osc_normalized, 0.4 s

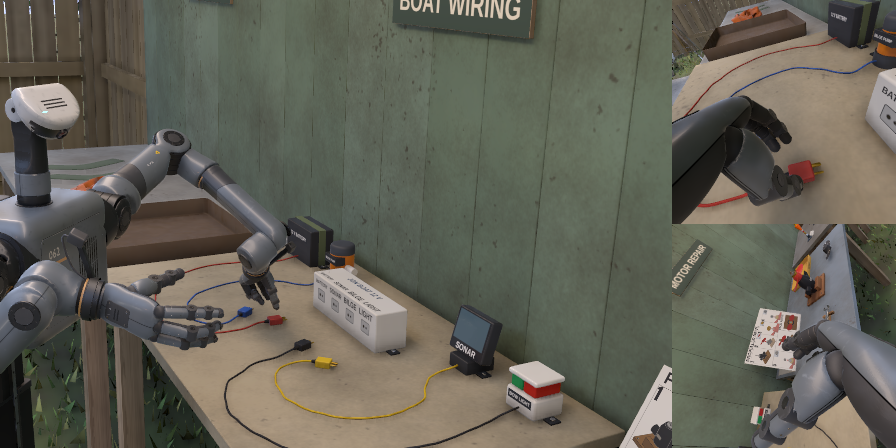R 492 -256 383, 60 80 -1, 75 -57 -33, 96, tips 17 -13 122, 29 106 123, 6 107 125, -18 107 121. L 346 537 65, 29 29 -91, 74 -67 2, 41, tips 17 -18 123, 26 -75 124, 6 -76 125, -13 -40 67. Base. Camera 991 -1384 858, -23 93 -28, 97 25 3

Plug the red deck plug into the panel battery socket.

[0.000, 0.000, 0.000, 0.000, 0.000, 0.000, -1.00, 0.000, 0.000, 0.000, 0.000, 0.000, 0.000, 0.000, 0.000, 0.000, 0.000, 0.000, 0.000, 0.017, -0.043, -0.025, -0.065, 0.046, -0.018, 0.14, 0.000, 0.000, 0.000, 0.000, 0.000, 0.000, 0.000, 0.000, 0.000, 0.000, 0.000, 0.000, 0.000, 0.000, 0.000]
